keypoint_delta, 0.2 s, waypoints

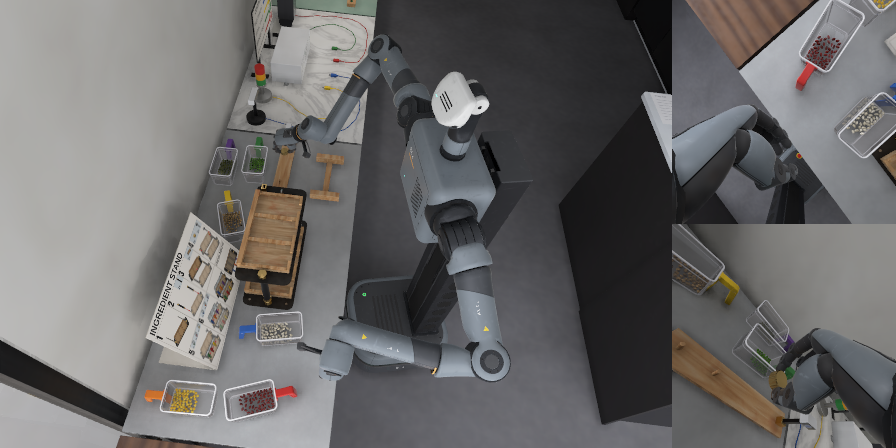R -138 1291 1179, -3 95 30, -99 -8 15, 11, tips 16 28 123, 25 65 124, 6 45 64, -14 43 56. L 40 1251 380, 6 65 76, 7 -76 65, 23, tips 16 -27 124, 25 -67 124, 6 -67 125, -13 -40 67. Base. Camera 1462, 4 84 55, 100 -5 0

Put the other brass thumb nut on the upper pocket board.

R498480460493499501515501499t503514497i499487496m500500500r500500500 L500500501501500499501500498t500501499i500500500m500500500r500500500 B500500500
